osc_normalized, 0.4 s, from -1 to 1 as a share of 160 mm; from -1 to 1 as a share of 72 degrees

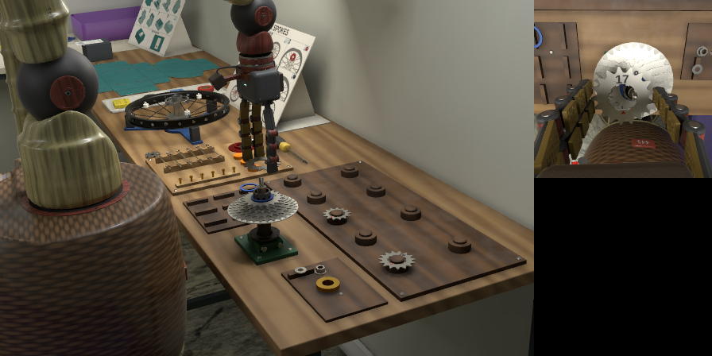R 391 68 989, 0 1 -100, 13 -99 -1, 71. Camera -1 -1190 1487, 28 88 -38, 94 -32 -6

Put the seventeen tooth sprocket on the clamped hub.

[-0.040, -0.079, -0.232, 0.001, 0.001, -0.013, 0.00]
